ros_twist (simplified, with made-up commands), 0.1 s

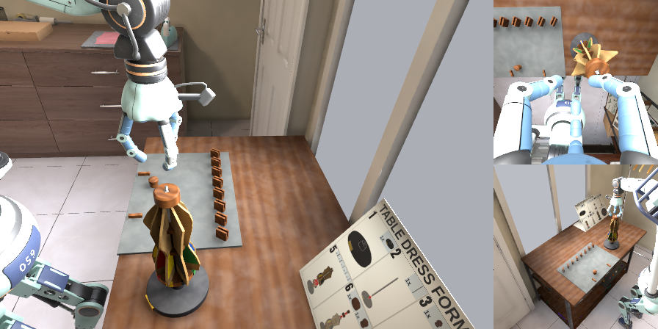R 435 -46 380, 1 1 -100, -43 -90 -1, 46, tips 0 -31 146, 27 15 146, -27 16 146. Base. Camera 554 -508 717, 8 79 -61, 100 -4 7

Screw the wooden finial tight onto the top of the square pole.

twist: {linear: {x: -0.057, y: 0.168, z: -0.004}, angular: {x: -0.03, y: -0.02, z: 1.27}}
gripper: {position: 0.044}
thumb: {thumb_x: 0.000, thumb_y: -0.026, thumb_z: 0.013}
index: {index_x: 0.037, index_y: 0.021, index_z: 0.018}
middle: {middle_x: -0.037, middle_y: 0.018, middle_z: 0.012}
cmd_vel: {linear: {x: 0.000, y: 0.000}, angular: {z: 0.00}}
